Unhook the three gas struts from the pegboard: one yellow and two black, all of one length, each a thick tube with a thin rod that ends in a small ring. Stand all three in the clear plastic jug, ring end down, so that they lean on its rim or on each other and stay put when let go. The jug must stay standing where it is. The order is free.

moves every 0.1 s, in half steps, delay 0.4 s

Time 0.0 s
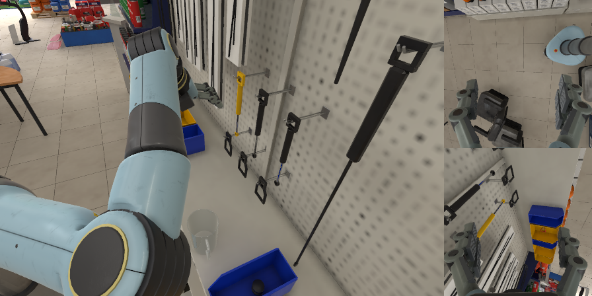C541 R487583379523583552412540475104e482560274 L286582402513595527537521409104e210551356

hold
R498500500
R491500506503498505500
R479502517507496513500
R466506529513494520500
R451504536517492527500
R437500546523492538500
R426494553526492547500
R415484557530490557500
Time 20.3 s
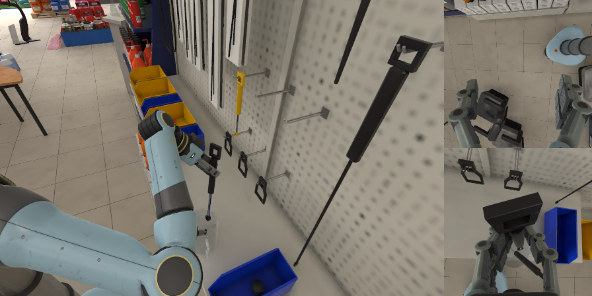C541 R499628370559580515551478416020e483608288 L286582402513595527537521409104e210551356

R498606499487496507500
R488602495487496507500
R482594494487496507500
R482574494491498506500
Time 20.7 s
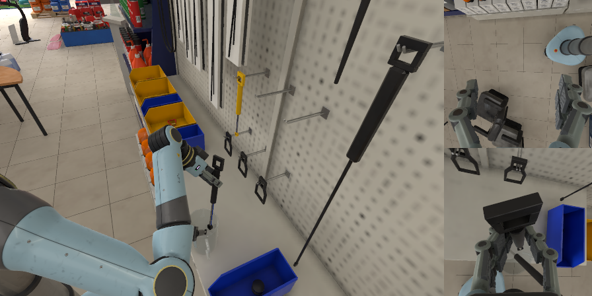C541 R501644370557582512552476418020e479618288 L286582402513595527537521409104e210551356

R483554496493500506500
R487534497
R489524498
hold
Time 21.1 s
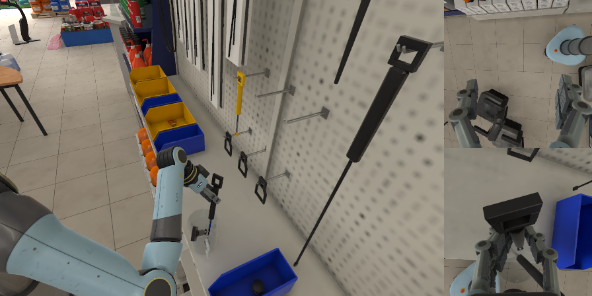C541 R499664369552585506556471422020e468635290 L286582402513595527537521409104e210551356

R498502500500498500500
hold
hold
R500500498500500500532
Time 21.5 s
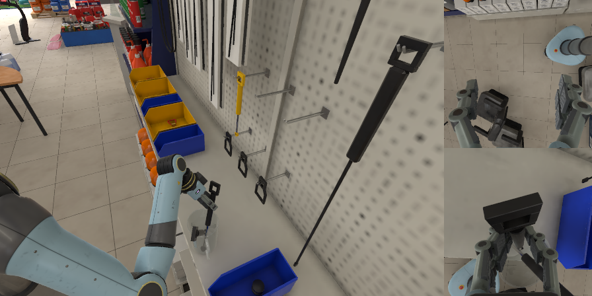C541 R497671369550586504556471423020e462641290 L286582402513595527537521409104e210551356

hold
hold
hold
hold
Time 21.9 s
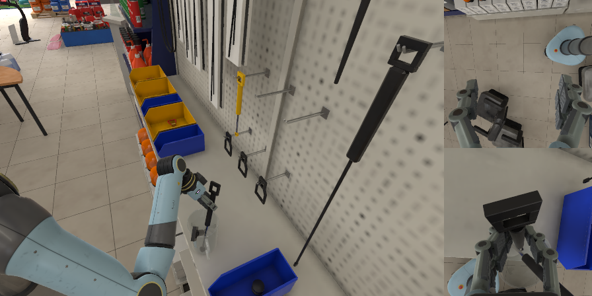C541 R497672369550586504557471423020e461642290 L286582402513595527537521409104e210551356

hold
R498496500500500500510
R485488497
R472474496502498500500
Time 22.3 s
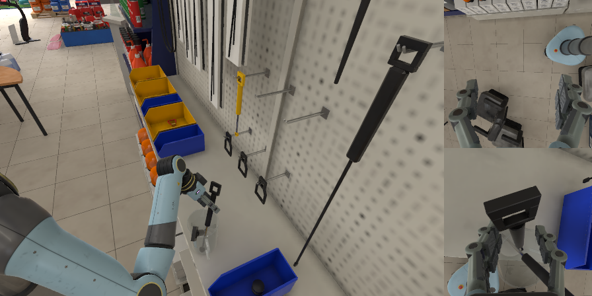C541 R497672369550586504557471423052e462641290 L286582402513595527537521409104e210551356

R460454503506496501500
R456434513510494500500
R469416534514490499500
R486408555518488498500
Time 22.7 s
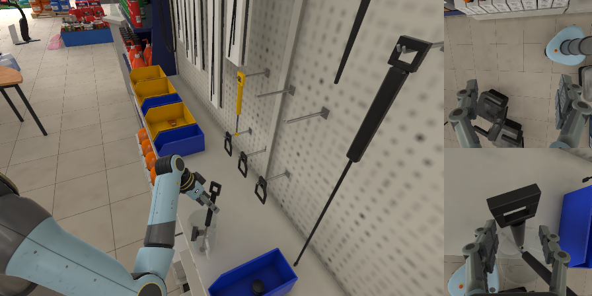C541 R496671369550586504557471423062e462642290 L286582402513595527537521409104e210551356

R505406571520488497500
R516410576522490497500
R523414581520490497500
R525416580520490497500
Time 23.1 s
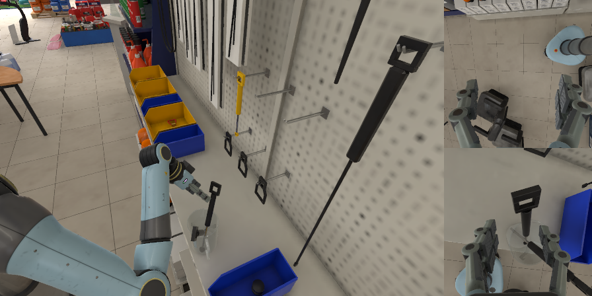C541 R488658372550585512560475424062e464640291 L286582402513595527537521409104e210551356

R523414581518490496500
R523414581518492496500
R522414581518492496500
R519414578518492496500
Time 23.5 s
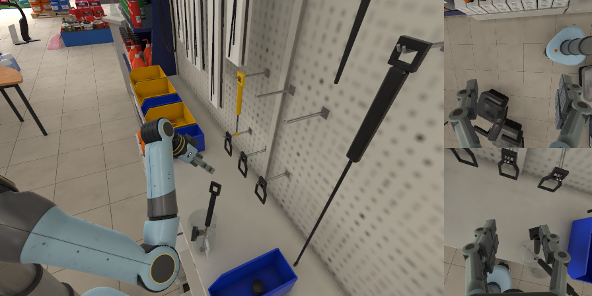C541 R492638389550581529566486426062e467638305 L286582402513595527537521409104e210551356

R517420570518492496500
R516430560518494496500
R515448544516494496500
R511462530512496497500
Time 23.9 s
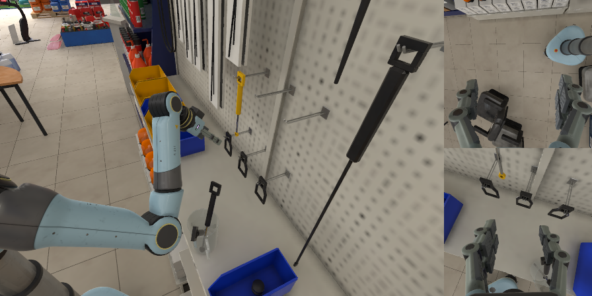C541 R496621405549576542570493429062e466635325 L286582402512595527537521409104e210551356

R506480515
hold
hold
hold
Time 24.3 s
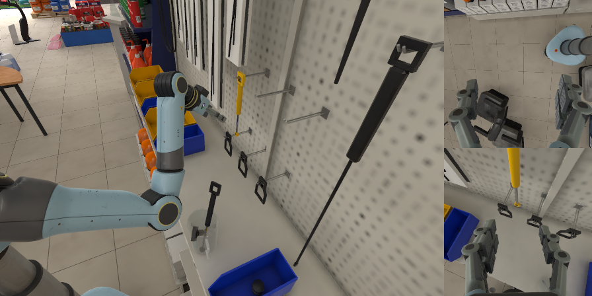C541 R499609416548571551573499432062e465630338 L286582402513595527537521409104e210551356

hold
R500500500500498500500
R506498507500500500500
R519496518
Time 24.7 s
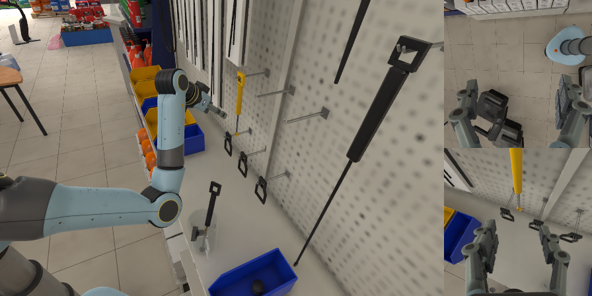C541 R500607418548570553574500432062e465629339 L286582402513595527537521409104e210551356

R531494536500506500500
R544490553500510500500
R552490564498514500491
R558488568498516500500
R556490561500516500484
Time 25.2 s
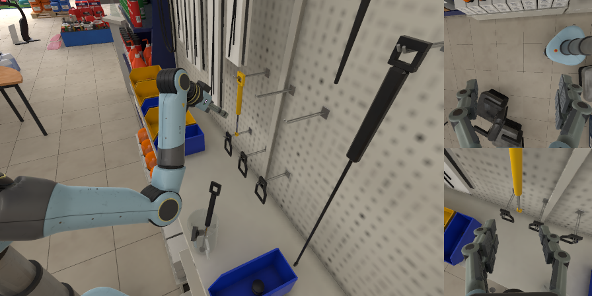C541 R501606419548570553574500433062e464628341 L286582402513595527537521409104e210551356

R547492550502510500500
R537494536502504500488
R529494526
R520496514
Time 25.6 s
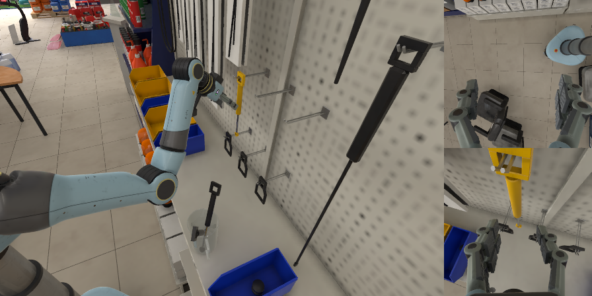C541 R512605431552571547568500426053e460621354 L286582402513595527537521409104e210551356

R508498506
hold
hold
hold
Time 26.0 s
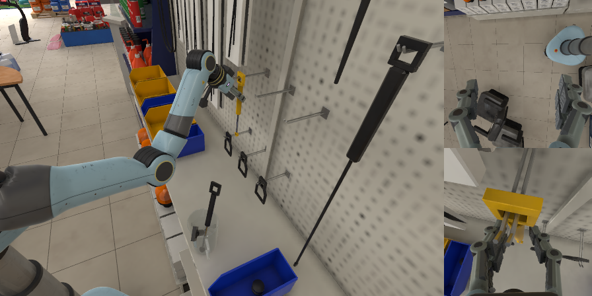C541 R520604440554571545564500423035e459613361 L286582402513595527537521409104e210551356

R502500500500500500477
hold
hold
hold
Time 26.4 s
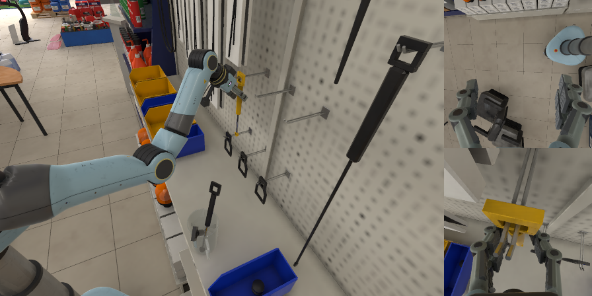C541 R521604441554571545564500423035e459612361 L286582402513595527537521409104e210551356

hold
hold
R497494497
R493488496
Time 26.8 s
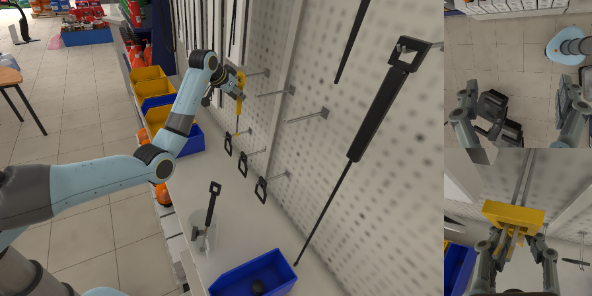C541 R521604441554571545564500423020e459612361 L286582402513595527537521409104e210551356

R488482493
R479484491
R472486488
R470488487
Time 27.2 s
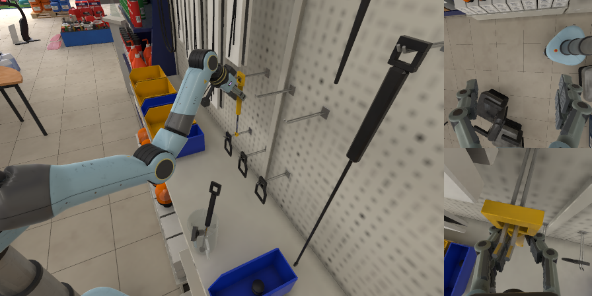C541 R521604441554571545564500423020e459612361 L286582402513595527537521409104e210551356

R465490484
R458492477
R452502462502498500500
R449516440504494501500
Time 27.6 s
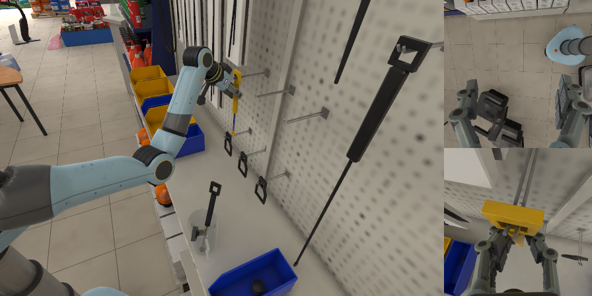C541 R517601439554571545564500423020e458613361 L286582402513595527537521409104e210551356

R450532419505490503500
R453544406500490502500
R456550402495494503500
R458552401492496502500
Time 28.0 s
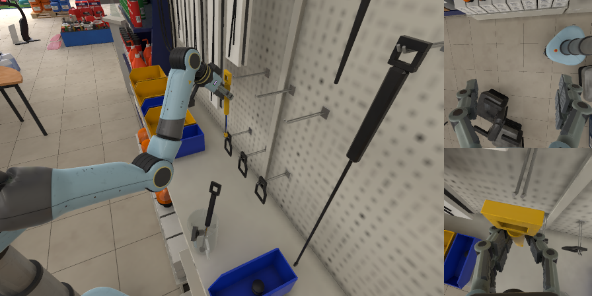C541 R508601433554570547565501424020e457618359 L286582402513595527537521409104e210551356

R462552400488498501500
R463552398486498501500
R467550395484500502500
R468548392482502500500
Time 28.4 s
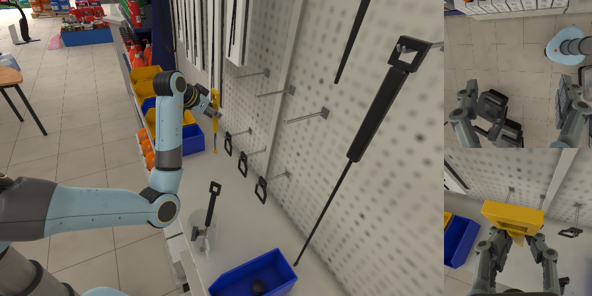C541 R499609415551570550569502427020e463630340 L286582402513595527537521409104e210551356

R472544393477504499500
R473538397475506500500
R479530412475506500500
R486518433479506499500
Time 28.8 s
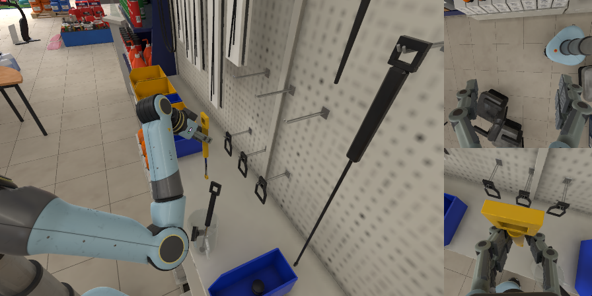C541 R491620394551574544569495428020e472631314 L286582402513595527537521409104e210551356

R494508458485504499500
R500502482492504500500
R501498496
hold
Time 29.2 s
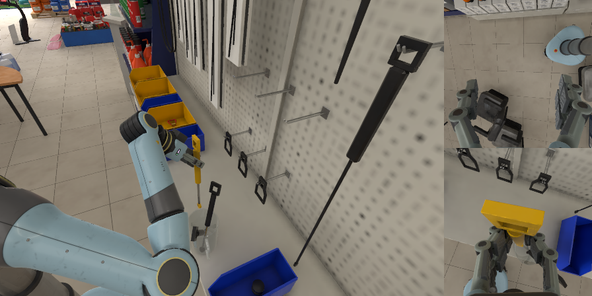C541 R487627377553578532567484427020e481615291 L286582402513595527537521409104e210551356

R500498498
hold
hold
R500518502
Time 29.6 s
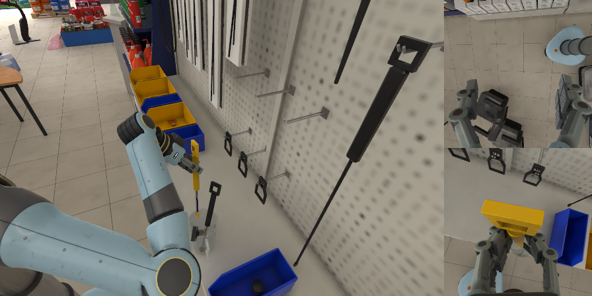C541 R486628372554580525565479427020e482611289 L286582402513595527537521409104e210551356

R501542504499500502500
R499570504497502503500
R497586503495502503500
R493602498490502502500
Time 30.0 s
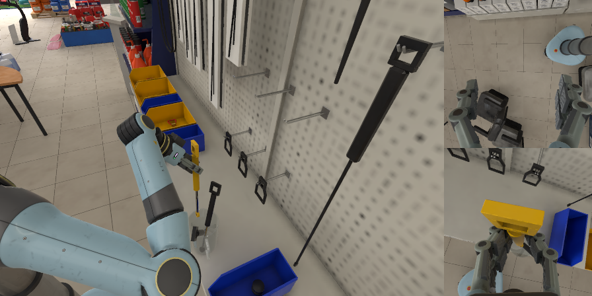C541 R486628372554580525565479427020e482611288 L286582402513595527537521409104e210551356

R492604492486502501500
R493602487486502501500
R497592486486502501500
R502574489488502501500
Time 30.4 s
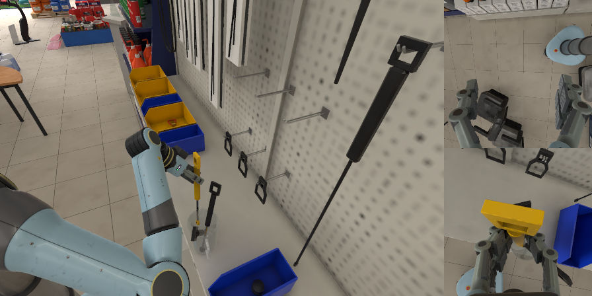C541 R486643372553582522564478427020e476624289 L286582402513595527537521409104e210551356

R504554493492500500500
R505534497496500499500
R505522497498500500500
R504510499
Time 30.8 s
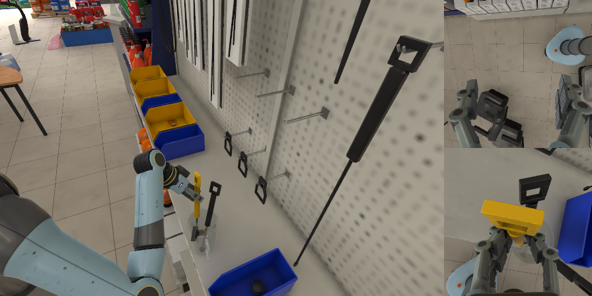C541 R485664370552584513564471428020e460642289 L286582402513595527537521409104e210551356

hold
hold
R500500498500500500532
hold
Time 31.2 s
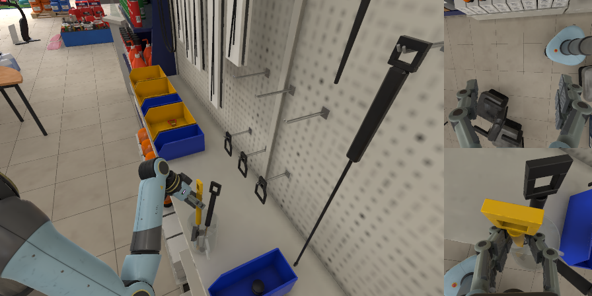C541 R487671369552585510563469429020e455647288 L286582402513595527537521409104e210551356

hold
hold
hold
hold
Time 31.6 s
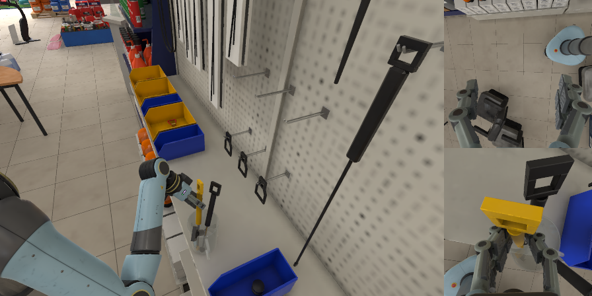C541 R487671369552585510564469429020e455647288 L286582402513595527537521409104e210551356

R500498500500500500510
R494488493
R487476487
R479460480502500501500
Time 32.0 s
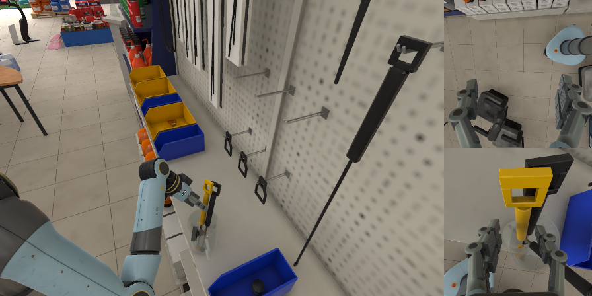C541 R487671369552585510564469429052e455647288 L286582402513595527537521409104e210551356

R473446480505500503500
R472428484507500504500
R474416494508498506500
R481408509510496508500
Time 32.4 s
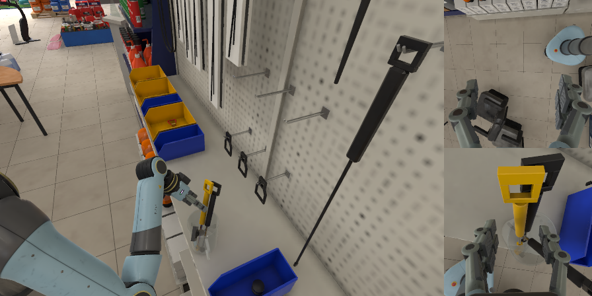C541 R486669368552585510564469429062e456645287 L286582402513595527537521409104e210551356

R488408519510496508500
R495418522508494506500
R500430518505494505500
R503448512503494503500
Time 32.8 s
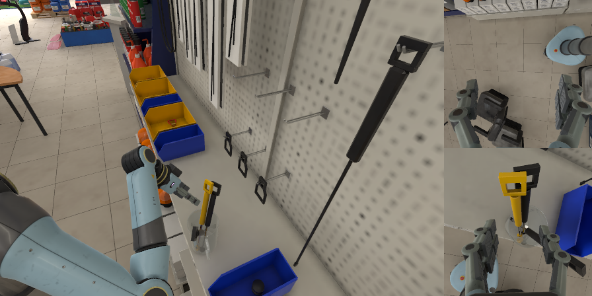C541 R479653365550585516565475428062e468633284 L286582402513595527537521409104e210551356

R504462507502496501500
R503480503
R500492502500498500500
hold
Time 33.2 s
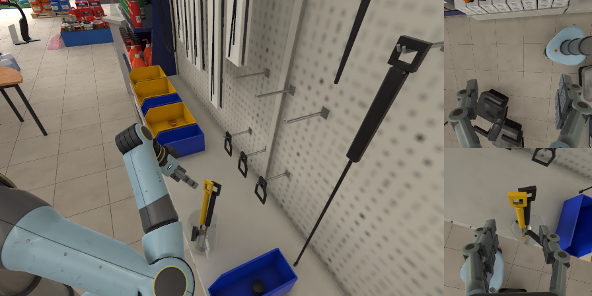C541 R479637369546586522569481430062e479618287 L286582402513595527537521409104e210551356

hold
hold
hold
hold
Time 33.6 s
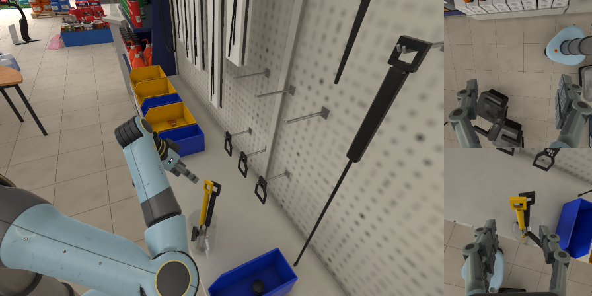C541 R479633370545586523570482431062e481613288 L286582402513595527537521409104e210551356

hold
hold
hold
hold
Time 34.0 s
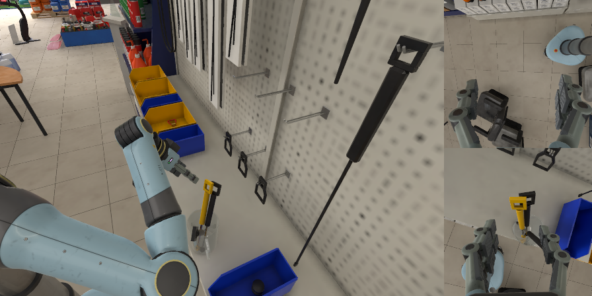C541 R479633370545586523570482431062e481613288 L286582402513595527537521409104e210551356

hold
hold
hold
hold
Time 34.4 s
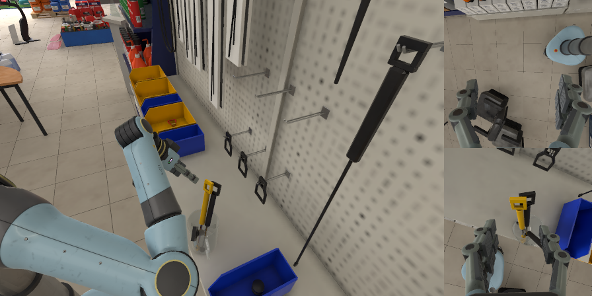C541 R479633370545586523570482431062e481613288 L286582402513595527537521409104e210551356

done
